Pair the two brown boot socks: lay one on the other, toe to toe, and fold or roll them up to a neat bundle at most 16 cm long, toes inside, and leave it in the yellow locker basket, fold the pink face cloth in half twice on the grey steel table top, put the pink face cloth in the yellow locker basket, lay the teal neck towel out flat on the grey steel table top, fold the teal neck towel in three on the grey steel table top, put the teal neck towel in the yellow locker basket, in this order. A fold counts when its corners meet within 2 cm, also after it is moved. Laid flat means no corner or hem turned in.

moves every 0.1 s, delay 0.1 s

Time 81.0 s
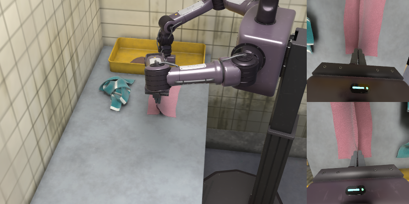C539 R511796665496597475401500516002e582702701 L503796618504597525599500484002e505699532

R462471505501500503500 L462472505501500503500e499485506
R466473505501500504500 L467474504500500504500
R473478504501500505500 L473478503500500505500
R490487502501500506500 L489486501501500507500
R507495499501500508500 L506494499501500508500
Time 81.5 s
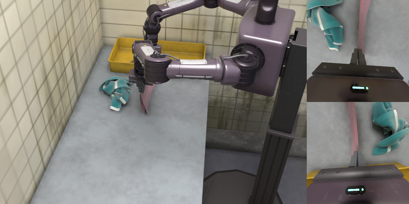C539 R492783668489597476402493516002e572696693 L485782620497596526598508484002e505691534

R525502496501500509500 L525502497501500508500
R538507495501501509500e538505529 L538507495502500509500
R544509493501500508500 L544509493502500508500e500504495
R545509492501500507500 L545510493501500507500
R544511492501500507500 L543512493501500507500
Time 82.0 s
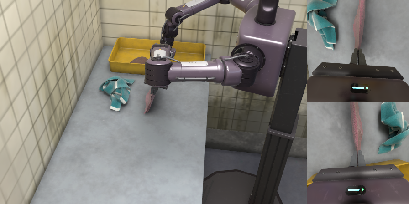C539 R509785665474594479404477516002e590697706 L501785618482594529596523485002e505691529

R542515493501499508500 L542515493501500508500
R539518493501499510500 L540518493501500510500
R537522493501500511500 L537522494501500511500e499518527
R534526494501500511500 L533526494502500511500e503522530
R531527495502500511500 L530527495502500511500e506528532
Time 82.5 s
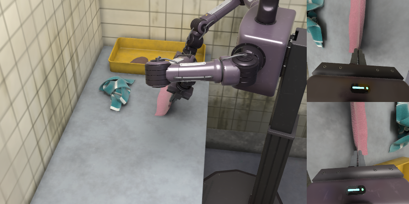C539 R531796662458589481410460515002e615702713 L523795614466589531590540486002e505699537

R526525495502500510500 L526525495501500510500e508531530
R521521496501500508500 L522522496501500508500
R516516496500500506500 L516517496501500505500
R511510497500500504518 L510511497501500503518
R505504498 L505505498
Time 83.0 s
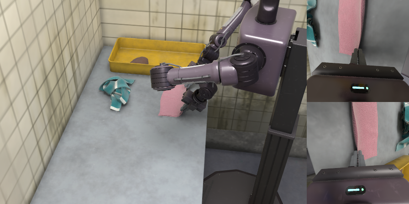C539 R543808660445582483417446514002e629707713 L536808612453582533583553487002e509715552

R501501499 L502501499500500501500
hold
L501499499
hold
hold
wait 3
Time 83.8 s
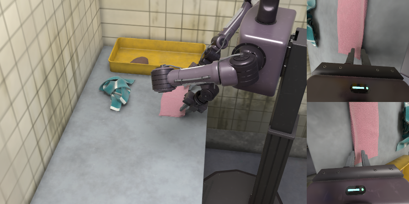C539 R543808660445581483417446514020e629707713 L536808612452581533583554487020e510716552

R500499498
hold
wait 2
R503496499 L503496497
R506491500 L505491496
R508483500500501499500 L506484494500501499500e498498495
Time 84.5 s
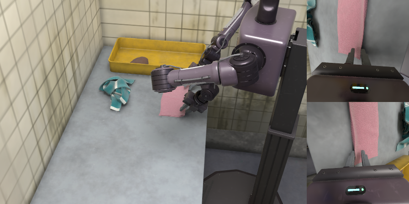C539 R544808660445582483417446514020e630707713 L536808612452581533583554487020e510717552

R509476498499502497500 L505476493499503497500e494488491
R505470493497505491500 L500469494497507492500
R498465487496508486504 L493466495495511486504
R490466481495513482500 L483466498494516482500
R484469475494517480515e436500498 L476468502493520480515
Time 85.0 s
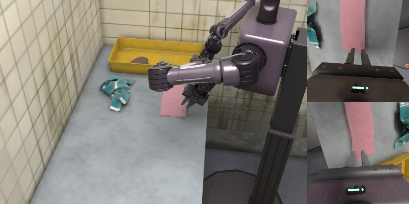C539 R546794657453587483412457522020e632702713 L537794609466588533587543476020e506705540

R479475470494522481500 L470475504493524482500
R476483465493526484514 L466483505493527485516
R474491462493529488500 L463490506493529488500e500485507
R473496460493531491507 L461495506493529490507e498485525
R474498460494532493500 L462498505494528493500
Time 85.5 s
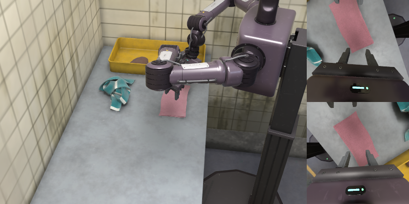C539 R534783641475596486423490563049e596703708 L519783612509597524573510433049e505690526

R476499462496530496500 L466498504496527496500
R481499470498524498500e464498473 L473498503498521498500
R487498478499517500500e474489480 L480497502500515499500
R494498488499509500500e486492488 L490498501500508500500
R499498496499503500500 L498499500500503501500
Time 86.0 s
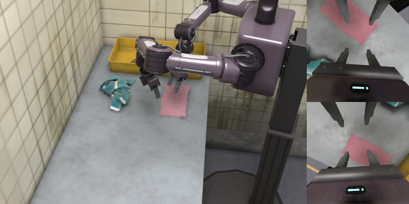C539 R521782623476597491461499592056e573703693 L501782614525596510538500408056e505685541

hold
hold
R501500500
hold
R501500500
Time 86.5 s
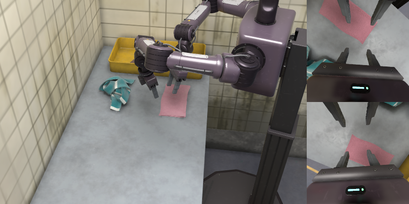C539 R521782622476597490464500593056e572702692 L500782614524597510536500407056e505685542

R502500501 L502500500
hold
L502500500
hold
hold
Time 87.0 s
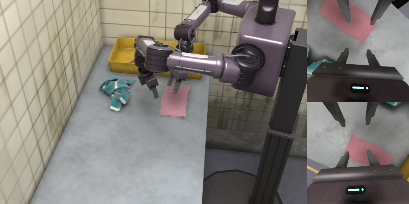C539 R521782622476597490464500593056e572702692 L501782614524597510536500407056e505685542

B500501497
B499505488
B499511475
B499518461
B498524449
B498528440
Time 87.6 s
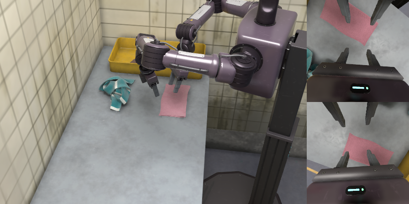C539 R524782626475597493473500596056e583702690 L502782620525597507527500404056e499685548

B498530433
B499532429
B499532428
B499531431
B498529436
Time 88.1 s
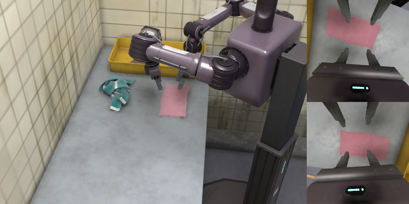C539 R531782633474597499496500600056e602702682 L509782632526597501503500400056e489685561

B498526444
B499521453
B499515465
B499509479
hold
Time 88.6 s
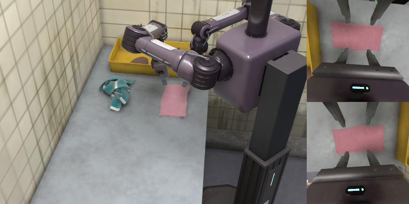C539 R538782637475597504516500599056e617702671 L516782640526597496483500401056e483685576

hold
R502500499 L502500499 B500500500
R501504499 L501504499
R501510499 L501510499
R501520499 L501520499
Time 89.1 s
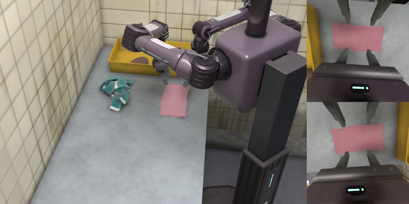C539 R539783637475597504518500598056e618703670 L517783641526597496482500402056e483686577

R502529500 L502529499
R502536499 L502536499
R502539499 L502540499500499500500
R502537499e499516496 L502537499
R502531499 L501531499
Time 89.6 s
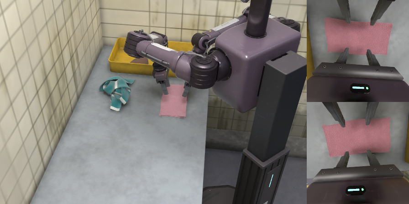C539 R539800637475597504518500598056e619712669 L517800641526596495482500402056e485696580

R501522499 L501522499
R501514499 L501514498
R501507499 L501506499
R501502499
L500500499
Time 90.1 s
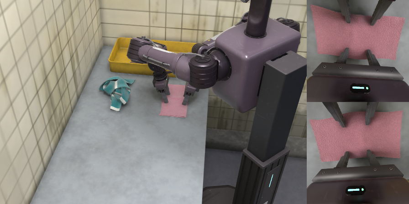C539 R539811637475597504518500598056e618717667 L518811641526596496483500402056e487702582

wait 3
L501501499
R501501500
R501502500500500500460 L501501499500500501460
R501501499500500500490 L501501499500500501490
R501501499500500500490 L501501499500500500490
R500502500500500500490 L500501499500500499490
